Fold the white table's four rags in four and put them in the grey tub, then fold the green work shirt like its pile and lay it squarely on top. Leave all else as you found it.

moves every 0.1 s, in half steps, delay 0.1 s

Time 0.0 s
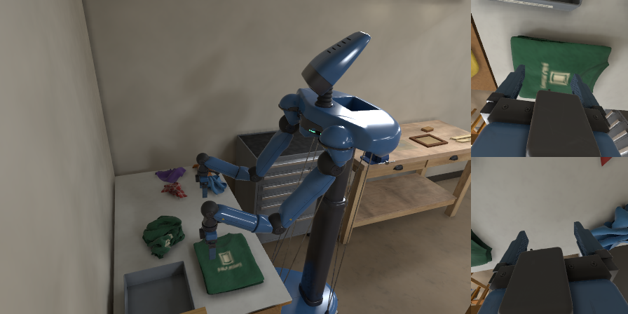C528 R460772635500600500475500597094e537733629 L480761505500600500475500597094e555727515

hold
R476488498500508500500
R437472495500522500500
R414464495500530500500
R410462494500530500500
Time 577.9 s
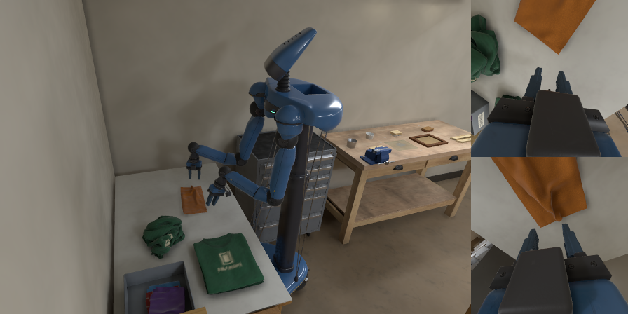C528 R440779687500600501401500512050e518742690 L472782618464593491576535555031e563745589

R493466487497532510500 L510472469511468493500
R494468485497532510500 L510474469511470493500
R494472482497530510500 L507476469511470493500
R495476481497530507500 L505478468511470493500
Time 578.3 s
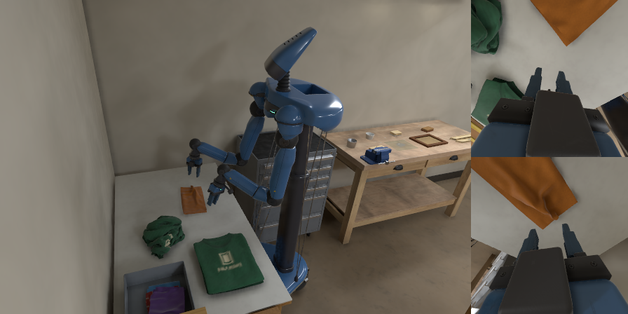C528 R439772684492600499407492536050e518742689 L474776611471595491562525575031e562745588

R496480479496532505500 L502480468511470493500
R496482476496532502500 L502480468511468493500
R496486476494532501500 L501484467512468494500
R496492476496530499500 L500488469509472495500
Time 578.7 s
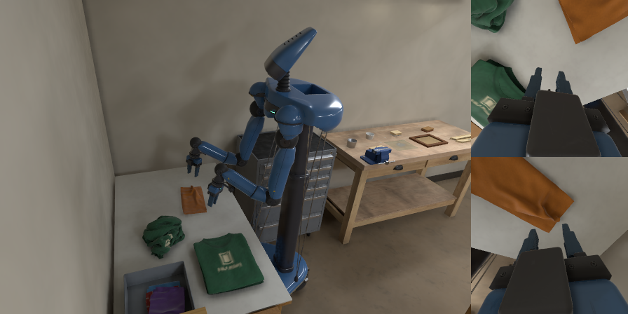C528 R438768679488599499419491557050e518742688 L475771604478597494543515589031e559744588

R498496483497518500500 L501494480505482497500
hold
hold
hold
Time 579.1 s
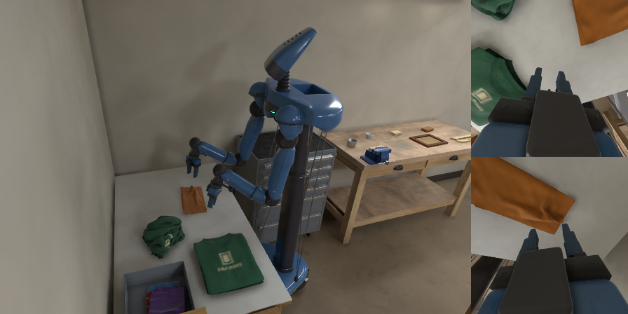C528 R438767676488599499426492566050e517741687 L474770600480598495533511594031e558744588

hold
R501502506502486501494
R502506510502472501500
R504512514502468501500
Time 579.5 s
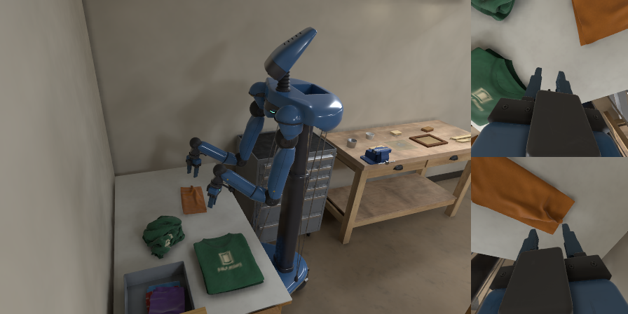C528 R438767677488599498421491561050e517742687 L475770600480598495533511594031e558744588

R506518515503468497500
R509524515505468491500 L500498500
R509526515504468488494
R507530513504468488500
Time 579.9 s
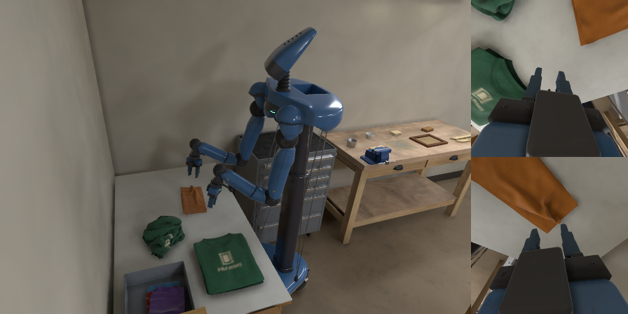C528 R439772680492600498408494539038e518742688 L475770600480598495533511594031e558744588

R506534512503468493494
R504536514504468495500
R506538515504468495494
R506540515501468496500
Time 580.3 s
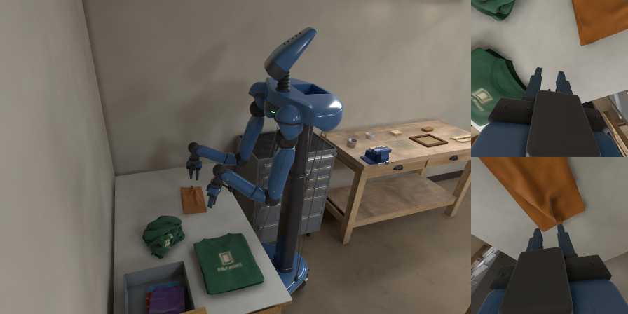C528 R440780683499600500401499515026e518742689 L474770600480598495533511594031e558744588

R506544515500468497494
R506554515501468498500
R504562514502470501494
R502564510502478501500
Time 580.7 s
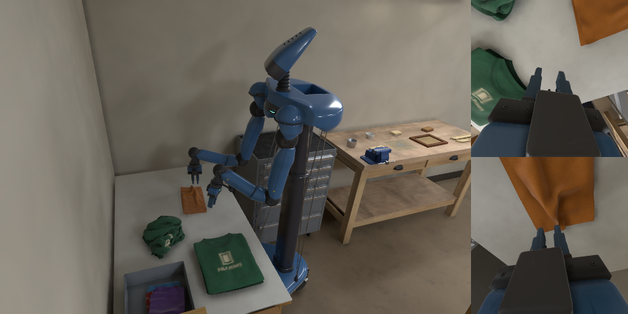C528 R441791687501600500400501490014e520742690 L474770600480598495533511594031e558744588

R503560505500488500495
R503536503
hold
R501500498502500501497
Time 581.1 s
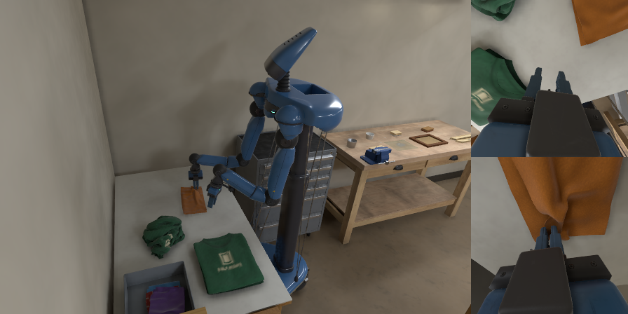C528 R442801688501600500402501482008e521743690 L474770600480598495533511594031e558744588

hold
hold
hold
R506500502
R512500504497500500500
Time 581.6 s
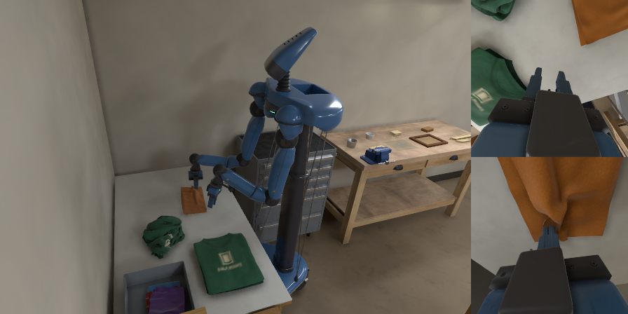C528 R442801687501600501402501482001e522743690 L474770600480598495533511594031e558744588

R516500505
R516502505
R516502505
R516500505 L500500500
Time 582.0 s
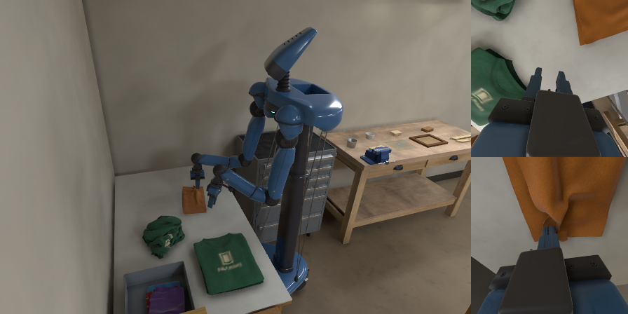C528 R445801689500600500402500482001e525743690 L474770600480598495533511594031e558744588

R516500505
R515502504
R509502502
hold
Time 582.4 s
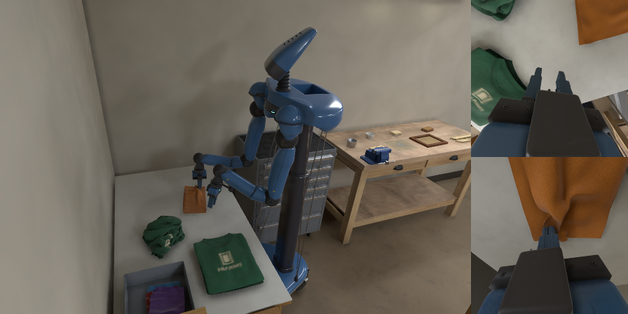C528 R448801690500600500402500482001e528744690 L474770600480598495533511594031e558744588

hold
hold
R502474501500502500506
R503448500
